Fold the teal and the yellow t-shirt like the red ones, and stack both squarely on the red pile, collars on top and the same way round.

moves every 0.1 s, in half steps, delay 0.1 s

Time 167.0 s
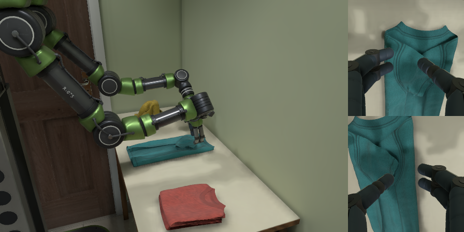C524 R520642513505596526533523408034t500474646i512525647m488525647e442600452 L521645550519597488530483406035t500526645i512475646m488474646e421591554

R555522540495502493500 L508512513501500496500
R545520537495500493500 L507512509
R536516531 L505512507500500498500
R523510521497500495500 L504508503
R514506512
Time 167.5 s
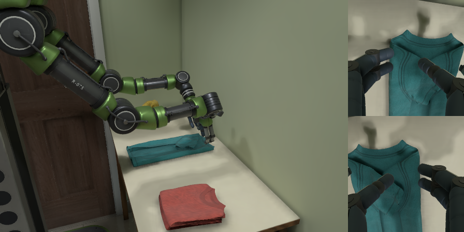C524 R532647522509597522533518407034t500474646i512525647m488525647e452591459 L524647553521597489530483406035t500526645i512475646m488474646e422589555

R505502505 L500500500
hold
R498498500 L498498500
hold
hold
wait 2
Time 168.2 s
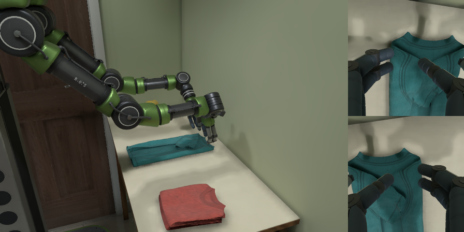C524 R534648523511597521533517407034t500474646i512525647m488525647e455589461 L524648553522597489530483406035t500526645i512475646m488474646e423589555

L498498498
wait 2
R496504497498496498500t500501500 L496504497502504500500t500499500i500501500
R496512499496492497500m500499500 L494512497504508501500t500495499i500504499m500504499
R494520499494488497500t500504499i500497499m500496499 L494520497508514501500t500499500i500501500m500501500
R494526501492484497500t500501500i500499500m500499500 L494526497510516501500t500493498i500506499m500506499
R494530499492482497500t500504499i500497499m500497499 L494530497510518501500t500500501i500500501m500499501
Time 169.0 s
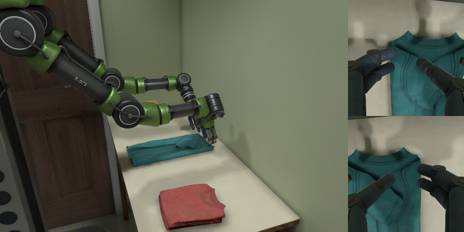C524 R534651523511597520538514409031t500476645i512524646m488523646e455588461 L524651553521597491525486404030t500524645i512477646m488476646e424588555

R494530501493482495500t500500501i500499500m500499500 L494530497510518501500t500495499i500504499m500504499
R492528499492484497500t500503500i500498500m500498500 L494526497508516501500t500502502i500499501m500500501
R492520499494488497500t500499500i500500501m500500501 L492522497508514501500t500498500i500503500m500502500
R494510499496492497500t500499500m500501500 L494512497t500503501i500499501m500499501
Rm500501500
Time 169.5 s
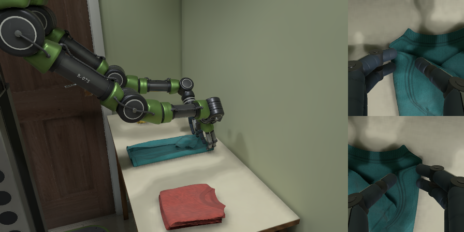C524 R533657524511598516549508413028t500477645i512522647m488522647e458584464 L523657552519598495513492401025t500521645i512479646m488479646e427584555

hold
Lt500501500
hold
R498498498
R498500498 L498500500
R498504500 L498502500
R498506500 L498504498
R498506500 L498506498
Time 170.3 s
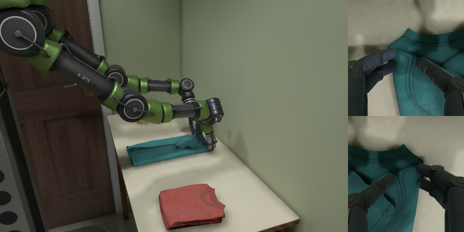C524 R533658523512598516550508414029t500477645i512523647m488523647e459583464 L523658552519598495512493401028t500523645i512479647m488478647e428584554

R498504500 L498506498
R498504500 L498506500
R498506500 L498504500
R498506502 L498504500
hold
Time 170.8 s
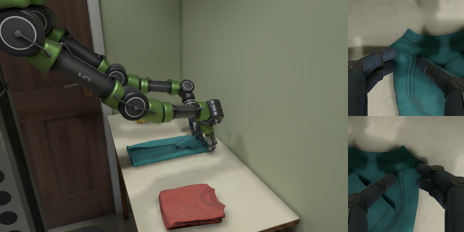C524 R533660524512598515550508414029t500477645i512523647m488522646e460582465 L524660552518598495512493401028t500523645i512479647m488478646e429583555

hold
Rm500501501 Li500499500
hold
hold
R496502499498500502500 L496504497
R496504499 L498504498502500502500m500499501
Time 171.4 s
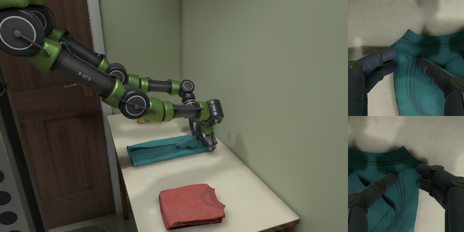C524 R533660524512598515550507414029t500477645i512523647m488522646e460581465 L524660552519598495512493401028t500523645i512478647m488478646e430582555

R496504499496500501500i500500499 L498504498503500505500
R496504499494500501500m500502502 L498504498503500506500
R496504499494500503500 L496504497503500506500
R496506499494500503500 L496504497503500506500
R496506499t500503499i500499500m500499500 L496506497503500505500t500498499i500502499m500501500
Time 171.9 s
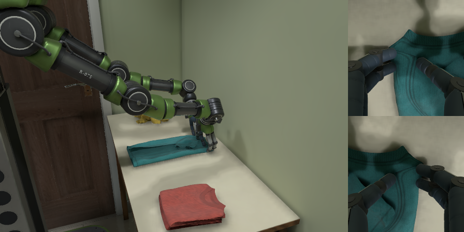C524 R534660524511599511550504413028t500477645i512522646m488521646e462579467 L524660552515599498513496401028t500523645i512478646m488479646e432579554

R494506501496500501500t500507498i500496499m500496499 Lt500493498i500505499m500505499
R494504501498500500500t500513496i500491498m500491498 L496504497t500486495i500510497m500510497
Rt500518493i500486496m500486496 Lt500480492i500515495m500515495
R494502501t500518492i500485495m500484495 L496502497502500500500t500481492i500516495m500515495
R494502499500500500500t500512496i500489497m500489497 L497502495t500489496
